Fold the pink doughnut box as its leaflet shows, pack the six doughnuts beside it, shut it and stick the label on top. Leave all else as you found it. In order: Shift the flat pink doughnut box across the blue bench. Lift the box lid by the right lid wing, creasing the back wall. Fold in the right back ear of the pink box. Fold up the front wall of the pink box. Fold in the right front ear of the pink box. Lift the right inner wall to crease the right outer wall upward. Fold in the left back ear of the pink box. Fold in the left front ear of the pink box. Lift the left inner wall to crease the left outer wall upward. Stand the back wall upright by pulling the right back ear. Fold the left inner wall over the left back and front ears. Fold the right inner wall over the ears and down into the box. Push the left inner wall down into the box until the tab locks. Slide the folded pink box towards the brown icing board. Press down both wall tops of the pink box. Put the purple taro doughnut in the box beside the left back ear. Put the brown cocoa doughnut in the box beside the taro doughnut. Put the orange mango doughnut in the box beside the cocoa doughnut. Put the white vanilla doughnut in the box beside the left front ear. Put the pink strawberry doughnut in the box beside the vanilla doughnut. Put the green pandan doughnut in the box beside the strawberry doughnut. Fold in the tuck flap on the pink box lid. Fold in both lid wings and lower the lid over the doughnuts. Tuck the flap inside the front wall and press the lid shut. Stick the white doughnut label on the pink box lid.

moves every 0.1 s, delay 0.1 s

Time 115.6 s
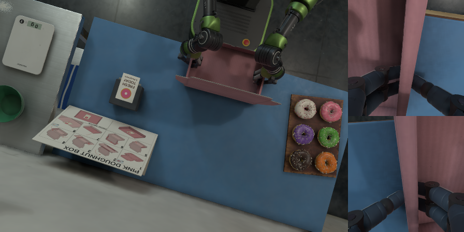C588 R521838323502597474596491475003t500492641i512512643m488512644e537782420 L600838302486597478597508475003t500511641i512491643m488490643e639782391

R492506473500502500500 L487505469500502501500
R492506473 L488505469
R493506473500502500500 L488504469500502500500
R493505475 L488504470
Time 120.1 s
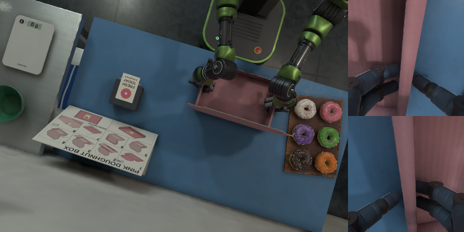C588 R534838297501597474595492471015t500485641i512517644m488518645e555780393 L612837273485597479596509472015t500517643i512485644m488484644e649779364

Ri500503501 Lt500503501i500497501
R501495502500500499500t500496501i500504500m500503501 L501495501501500501500t500504501i500496501m500496500
R501482503500500495500i500503500 L501482502503501503500m500497500
R499471505501500492500t500495500i500504500m500504500 L503471503504501506500t500504500i500495500m500495500
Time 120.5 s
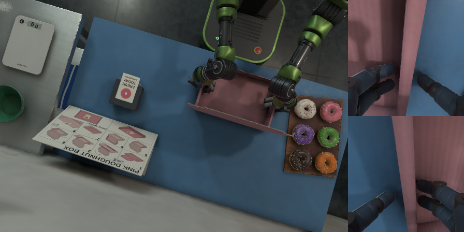C588 R534838297501597474595492471028t500477645i512522646m488522646e555780393 L612837273485597479596509472028t500523645i512478646m488478647e649779364

R496466507500500491500 L508466503505501507500t500503500i500497500m500497500
R491469511500500492500t500495500i500505500m500505500 L514470503505501506500t500505500i500495500m500495500
R484476515500500494500m500504500 L522477502504501505500
R482483515500500496500 L524485502502500504500
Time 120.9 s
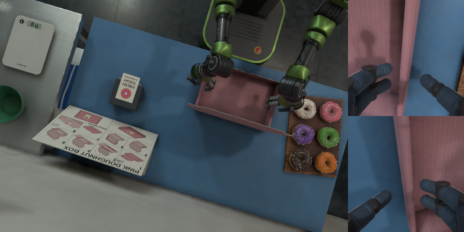C588 R533828299510596474594483471038t500472645i512527646m488527646e554780394 L614827274478596484594517471038t500528645i512473646m488473647e650779364

R486491510 L518492501
R493496505
hold
R500500501500500500500
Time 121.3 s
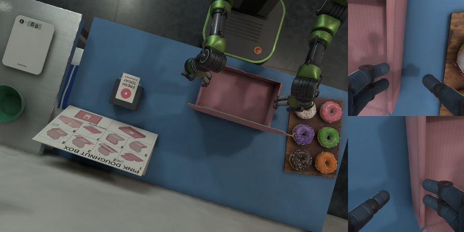C588 R528823302513596474594480471043t500470645i512530646m488529646e552780396 L620824274474596486594521471043t500531645i512470646m488470647e653780365

hold
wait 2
R500499501 L501499501
L502499502
hold
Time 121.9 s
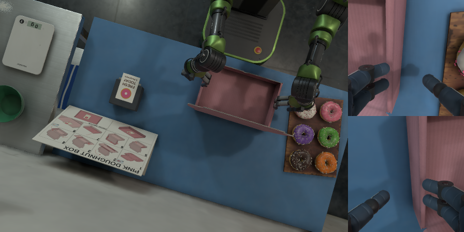C588 R528823303513596475594480471043t500470645i512530646m488529646e552780396 L620823274475596486594521472043t500531645i512470646m488470647e653780365

hold
hold
R500505500 L500505500
R500510499 L500510500
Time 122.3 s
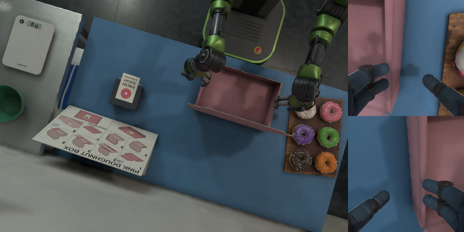C588 R528823303513596475594480471043t500470645i512530646m488529646e552780396 L620823274475596486594521472043t500531645i512470646m488470647e653780365

R500513498 L500513499
R500511499 L500511500
R500511499500500500500i500500501 L500511500i500500501
R500508499 L500508500
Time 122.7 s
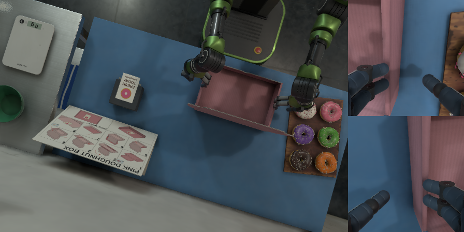C588 R528825302514596474594479472043t500470645i512531645m488529646e552780395 L620825274474595486593522471044t500531645i512469645m488470647e653780365

R500496500i500499502 L500496500i500502502
R500483501500500501500i500498503 L500483500500501498500t500502500i500500503m500498500
R497470507498499501500 L502477498499503498500
R493460516496498500500i500499500 L505477497498506498500t500504500i500497500m500496500
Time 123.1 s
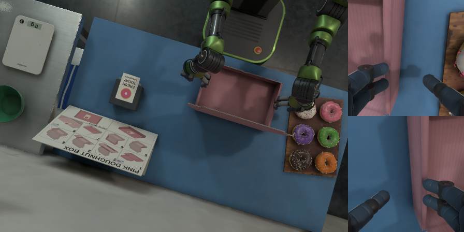C588 R527825302514596475593478472043t500470645i512531647m488529646e552780395 L621824274474596487593522472044t500531645i512469647m488470647e653780365

R487456529493498498500 L508484497498507498500i500497499
R482456537491497497500 L509490496498508498500t500503500i500497499m500497500
R479457540490496496500 L508495494498509497500t500504500i500496499m500496500
R478458541490495496500 L509498493498510497500t500504500i500496500m500496500
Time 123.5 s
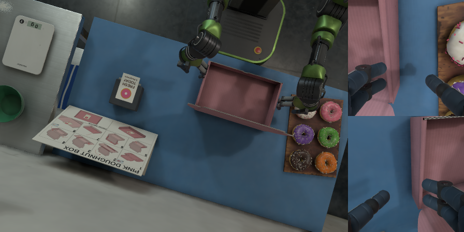C588 R523809311517593467594474476043t500470645i512529647m488529646e552781402 L623818272475596487591519463052t500535645i512466647m488466647e653780364

R478458540490495496500 L509499492498510497500t500505500i500495500m500495500
R478458541490496496500 L510499493498510498500m500496500
R479458542489496496500 L510498493498510498500t500505500i500495500m500495500
R480460540490496496500 L510498494498510498500
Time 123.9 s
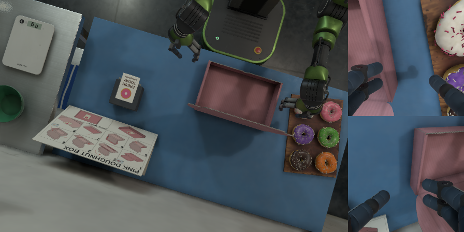C588 R515795324524587457593467485043t500470645i512529647m488529646e553782411 L626818270477596488587515452062t500540645i512461647m488461647e654780364

R486471529493497498500 L510498493497510497500t500506500i500494500m500494500
L510498493498510497500t500504500i500496500m500496500
L509499493498511498500t500505500i500495500m500494500
L508499493498511498500m500496500
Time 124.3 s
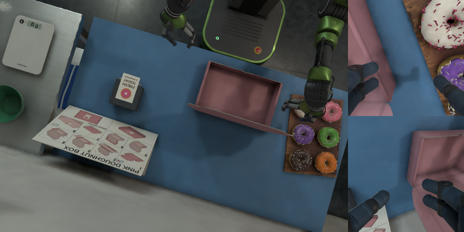C588 R510786333528583452593463491043t500470645i512529647m488529646e554783414 L629817268478597488582511443072t500545645i512456647m488456647e655780364

L508500493498510499500t500505500i500494500m500494500
L509499493498509498500i500496500m500496500
L509499493499508498500t500506500i500494500m500495500
L509499493499508498500t500504500i500496500
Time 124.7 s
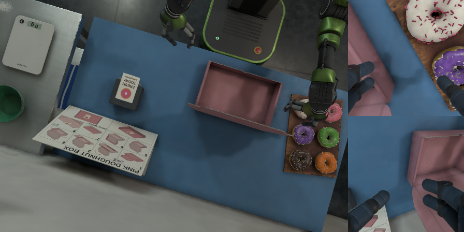C588 R510786332528583452593463491043t500470645i512529647m488529646e554783414 L632817265479597489574509433083t500550645i512451647m488450647e655780364

L509500492499507499500t500506500i500495500m500495500
L509501492498507499500t500504500i500496500m500496500
L509501492498506498500t500505500i500495500m500494500
L510501492498506498500i500496500
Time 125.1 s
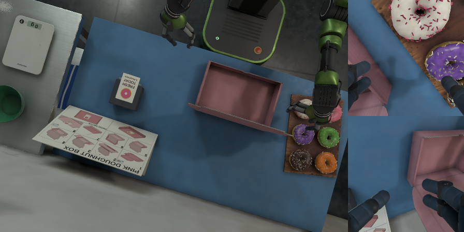C588 R510786332528583452593463491043t500470645i512529647m488529646e554783414 L635817262480597490567506426095t500557646i512445647m488445647e656780362

L513502488498506498500t500504500i500495500m500495500
L518505483498506498500t500503500
L530512471498504497500
L538517462497502497500
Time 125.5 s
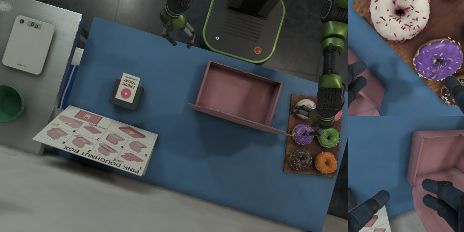C588 R510786332528583452593463491043t500470645i512529647m488529646e554783414 L640819257482598489562503422104t500561646i512440647m488440647e657779361

L532515468498500498500
L519508482
hold
hold
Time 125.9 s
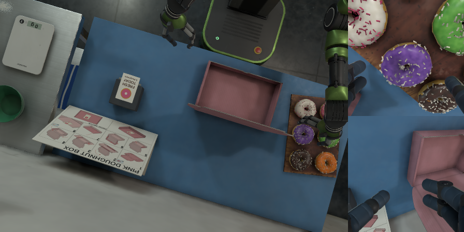C588 R511786332528583452593464490043t500470645i512529647m488529646e554783414 L649823247483598488561501421105t500561646i512439647m488439647e658777354

hold
hold
hold
L494516496
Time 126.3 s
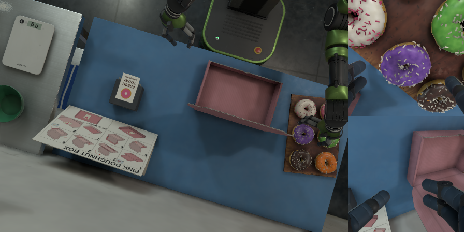C588 R510786333528583452593463491043t500470645i512529647m488529646e554783414 L649823247484598488562500421105t500561646i512439647m488439647e658777354

L489530493t500498500i500502500m500502500
L489537494i500501500m500501500
L494532497i500502500m500502500
L498520499t500498500
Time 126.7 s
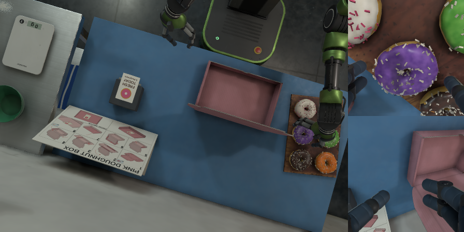C588 R510786332528583452593463490043t500470645i512529647m488529646e554783414 L646832245484598488562501421102t500560646i512440647m488440647e657776352

Lt500499500
Lt500497500i500501500m500501500
Lt500496500i500503500m500503500
Lt500488500i500511500m500511500
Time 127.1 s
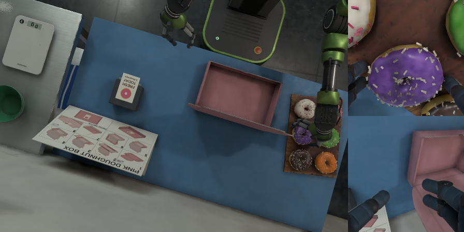C588 R510786332528583452593463491043t500470645i512529647m488529646e554783414 L646836245484598488562500421099t500558646i512442647m488442647e657776351

Lt500488500i500511500m500511500
Lt500488500i500511500m500511500
Lt500495500i500510500m500505500
Lt500495500i500505500m500505500
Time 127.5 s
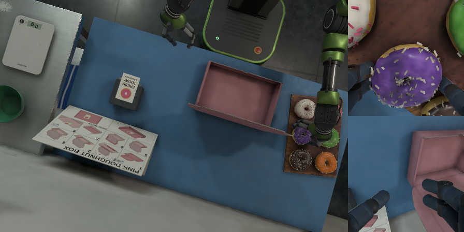C588 R510786332528583452593463491043t500470645i512529647m488529646e554783414 L646836245484598488562500421077t500546646i512452647m488452647e657776351

Li500505500m500505500
hold
Lm500505500
Li500505500
Lt500497500i500502500m500501500
Lm500501500
hold
L500494501
L500487501
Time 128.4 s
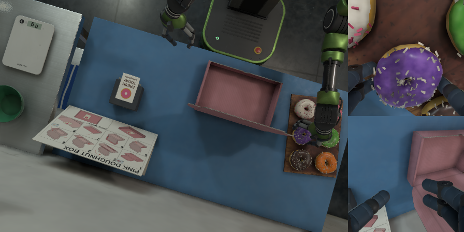C588 R510786332528583452593463491043t500470645i512529647m488529646e554783414 L646836245484598488562500421073t500545646i512454647m488455647e657776351

L500475501
L501465500
L501459501
L501459501
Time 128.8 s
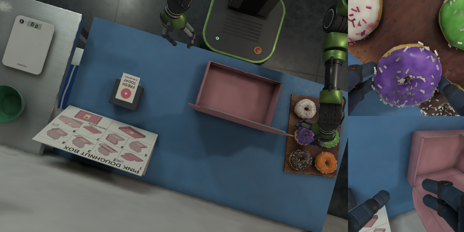C588 R510786332528583452593463491043t500470645i512529647m488529646e554783414 L646830245484598487562500421074t500545646i512454647m488455647e657776352

L500470501
hold
L500494501
hold
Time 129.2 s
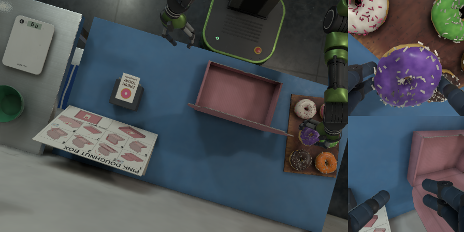C588 R510786332528583452593463491043t500470645i512529647m488530646e554783414 L646819245484598487562500421074t500545646i512454647m488455647e657776351

hold
hold
hold
hold
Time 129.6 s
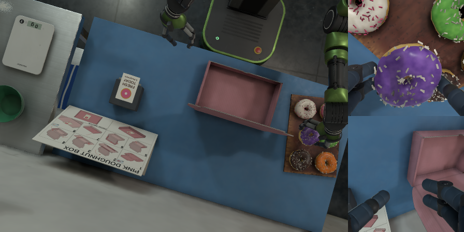C588 R510786332528583452593463491043t500470645i512529647m488529646e554783414 L646819245484598488562500421074t500545646i512454647m488455647e657776351

hold
hold
hold
hold
